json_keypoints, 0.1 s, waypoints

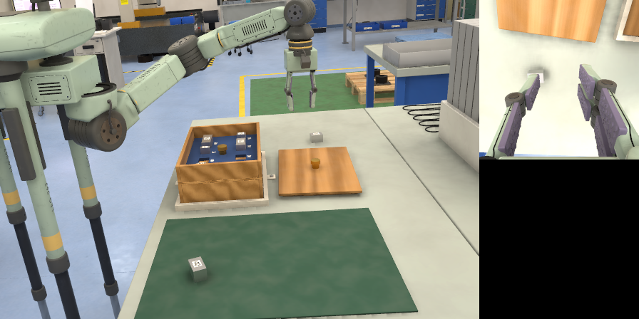R 765 141 987, -2 0 -100, -100 -8 2, 49. Base. Camera 654 -1160 1357, -5 92 -38, 100 3 -8
{"arm": {"points": [767.3, 140.9, 1107.1, 799.7, 143.5, 986.5, 731.2, 137.8, 987.6]}, "base": [0.0, 0.0, 0.000]}

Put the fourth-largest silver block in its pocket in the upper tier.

{"arm": {"points": [798.0, 169.5, 1084.8, 832.1, 173.3, 964.8, 763.7, 166.3, 964.8]}, "base": [0.1, 0.0, 0.000]}
